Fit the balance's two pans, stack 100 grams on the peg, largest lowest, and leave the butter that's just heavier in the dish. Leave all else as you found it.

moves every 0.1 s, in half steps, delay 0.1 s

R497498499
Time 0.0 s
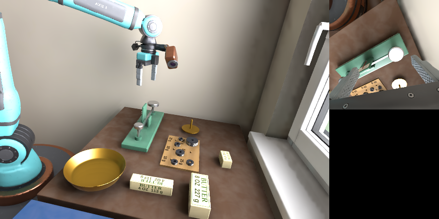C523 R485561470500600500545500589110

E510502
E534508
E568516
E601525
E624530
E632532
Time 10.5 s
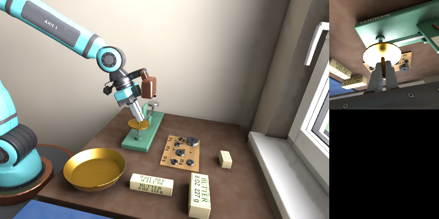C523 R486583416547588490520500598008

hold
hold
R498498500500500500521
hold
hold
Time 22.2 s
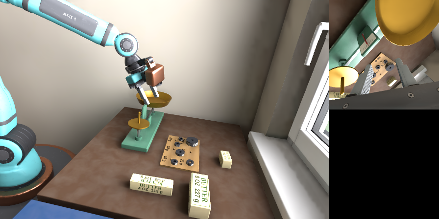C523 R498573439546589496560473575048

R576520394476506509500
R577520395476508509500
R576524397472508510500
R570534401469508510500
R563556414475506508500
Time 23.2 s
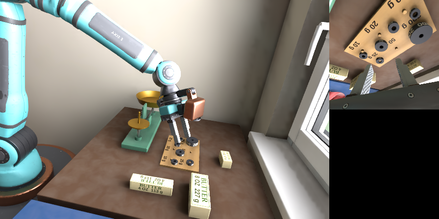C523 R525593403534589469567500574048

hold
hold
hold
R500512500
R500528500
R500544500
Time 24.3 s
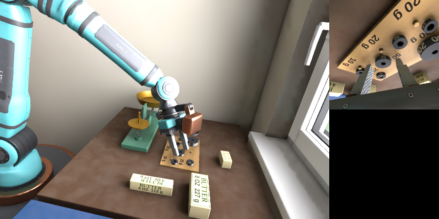C523 R525605403535588469567500574048

hold
R497498500500500500481
hold
hold
R499496499
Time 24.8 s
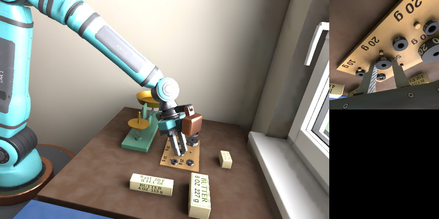C523 R525605403534588468567500574032

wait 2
R497482500
R496464501
R483436505
R466416510
R443408517
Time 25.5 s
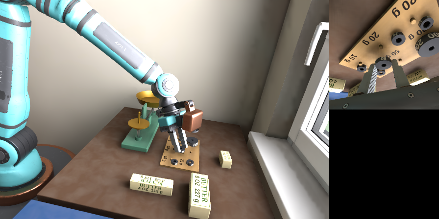C523 R524598403534588468567500574032

R427414521
R415424526
R411428527
R408432530
R407434528
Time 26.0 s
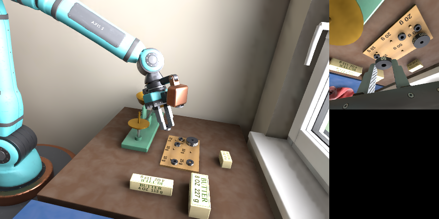C523 R506579409535588468567500574032

R407436528
R408442527
R425462522
R450484516
R474500507
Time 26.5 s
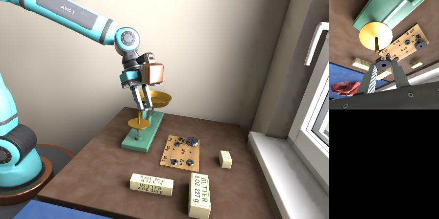C523 R487567415535588468567500574032

hold
hold
hold
R499508501
R499518501
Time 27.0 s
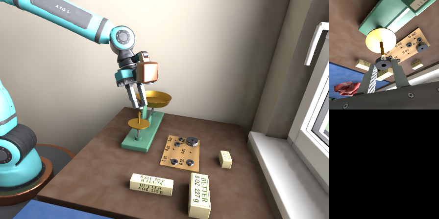C523 R485568416534588468567500574032

R499526501
R500526500
R499532499
R500540500
R497548500
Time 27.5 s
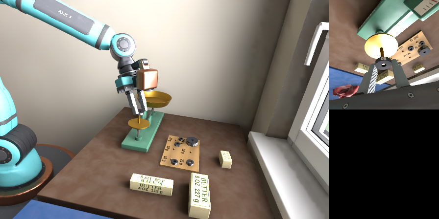C523 R485576416534588468567500574032

R499548501
R497538500
R499526501
R497518500
R497512500
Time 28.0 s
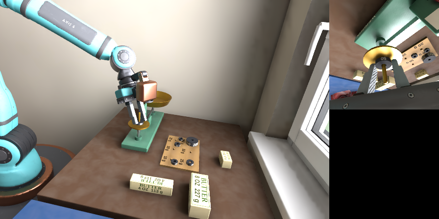C523 R485585416534588468567500574032

hold
hold
hold
R499498501500500500513
hold
hold
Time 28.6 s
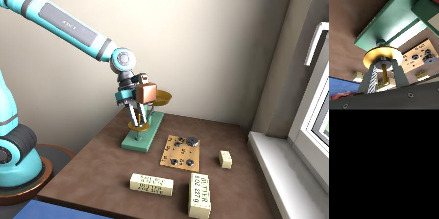C523 R485586416534588468567500574044

hold
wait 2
R499478499
R503456500
R523430501
R547420501500502500494
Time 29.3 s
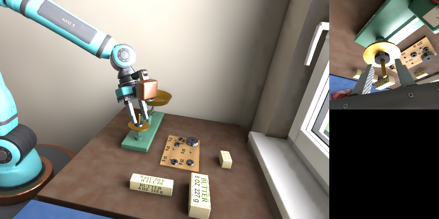C523 R486579416534588469567500574045

R572438499500514500500
R586466499500530500500
R600496501500538500500
R608514502500538500500
R602534501500534500500
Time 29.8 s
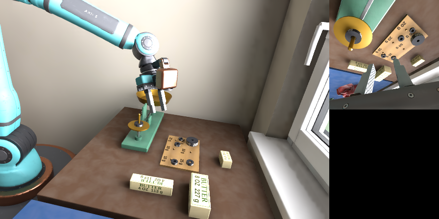C523 R507572416527589463581500559039

R590552501500530500500
R570574502498520499500
R550590501
R527584501
R510564498501500498500
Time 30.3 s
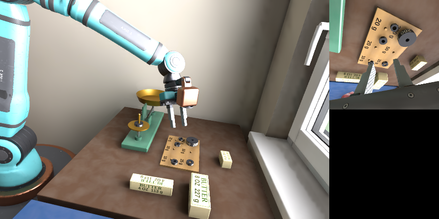C523 R523590416521588458589501546039

R500534500
R496514498
R498500499
hold
hold
R500512500
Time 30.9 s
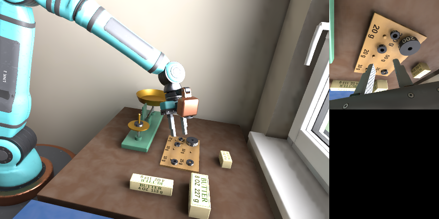C523 R523594416521589459589500546039

R500528500
R500544500
R498546499
R498538499
R498524499
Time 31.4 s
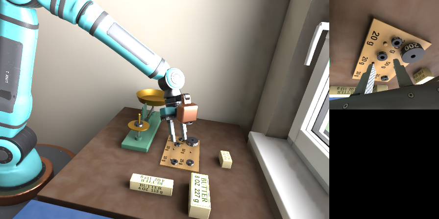C523 R523602416521589459589500546039

hold
hold
R497498501
R497498501500500500480
hold
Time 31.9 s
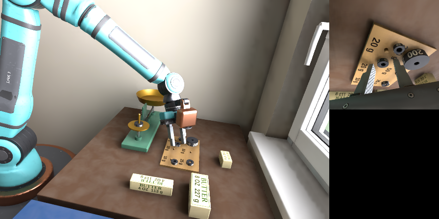C523 R523605416521589459589500546033

hold
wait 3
R496478498
R494456499
R474424498
R451406499500498500500
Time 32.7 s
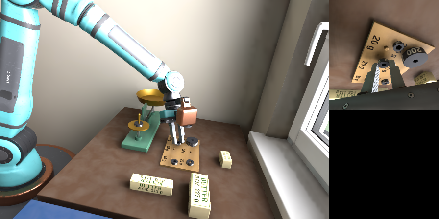C523 R523600416521589459589500546022

R427400498500486500500
R411408498500472500500
R401418498500466500500
R395422498500468500500
R394426498500470500500
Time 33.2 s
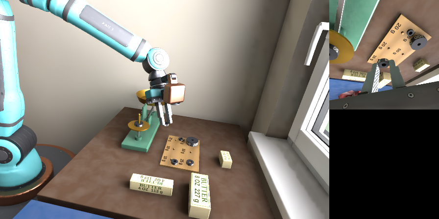C523 R505580416528588463580500560022

R397432498500470500500
R416454499500478500500
R439480500501486501500
R469498499
hold
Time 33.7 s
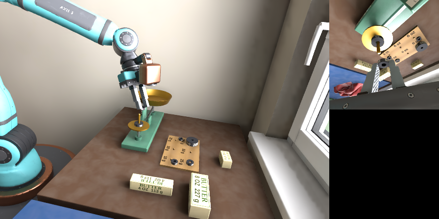C523 R486570416534589469568500574022

R497498500
hold
hold
R499506501499500499500
R499516501
R497522500
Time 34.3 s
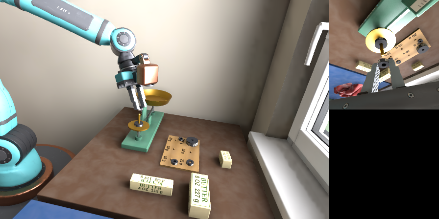C523 R485570416534589469568500574022

R497524500
R497526500
R500532500
R497538500
R497540500
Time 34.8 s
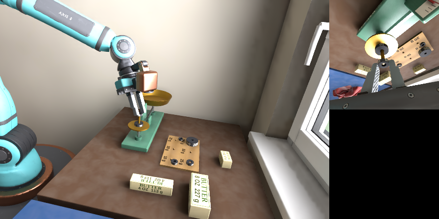C523 R485577416534588468568500574022

R497532500
R500520500
hold
hold
R497498500
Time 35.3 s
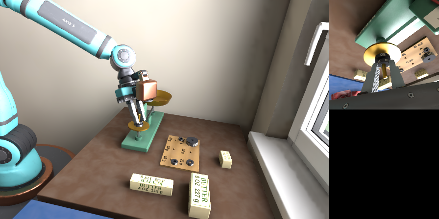C523 R485583416534588468568500574022

hold
hold
R497496500500500500513
hold
hold
hold
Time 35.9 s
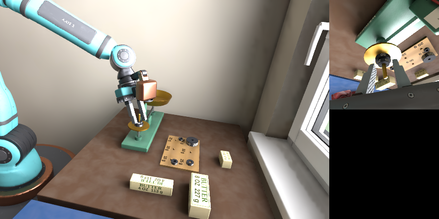C523 R485583416534589468568500574035

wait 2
R501480499
R509464492
R535462470500506500500
R564478449500514500504
R586500431500520500500
R592514426499522499500
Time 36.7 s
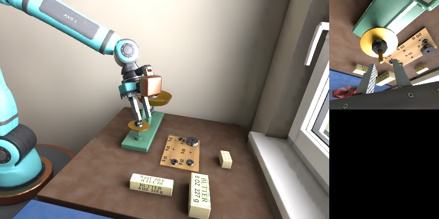C523 R493578410532589467571500570039

R591522427499524499500
R590530428498524499500
R584544432500520500500
R574556438500514500500
R550558457498508499500
